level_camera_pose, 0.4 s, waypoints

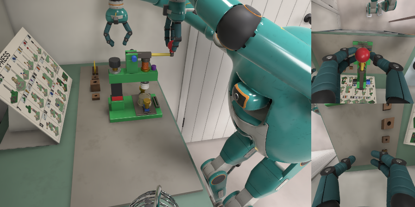R -145 395 955, 1 100 1, -99 1 -14, 36, tips 0 -27 145, 12 26 146, -12 26 146. L 75 312 755, 0 100 0, 20 0 -98, 26, tips 0 22 145, 12 -22 146, -12 -21 146. Base. Camera 599, 3 61 80, 100 -5 0
R464599489501600501401501486036t500500500i500500500m500500500 L519578439500600500520500402026t500500500i500500500m500500500 B500500500

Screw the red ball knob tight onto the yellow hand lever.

Rt500499499m500499500 L519579439500600501521501402011t500483494i500514495m500513496
